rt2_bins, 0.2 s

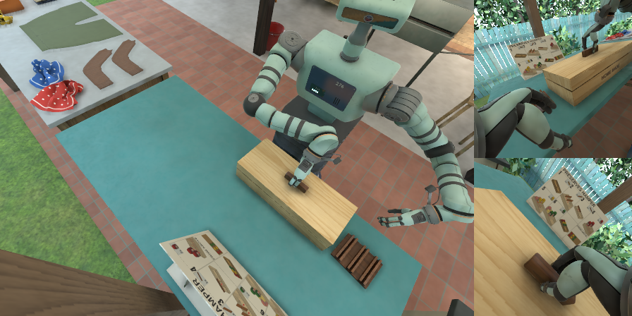R 428 133 900, 1 0 -100, 100 -2 1, 14, tips 12 25 104, 17 51 105, 3 52 105. L 279 456 868, -6 -51 -86, -97 24 -8, 52, tips 12 -7 105, 18 -72 105, 4 -72 105. Base. Camera 906 194 1646, -44 -33 -83, -68 73 7

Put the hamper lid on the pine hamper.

0 128 127 128 128 128 128 255 128 128 128 128 128 128 128 128 128 128 128 128 128 128 128 89 128 128 128 128 128 128 128 128 128 128 128 128
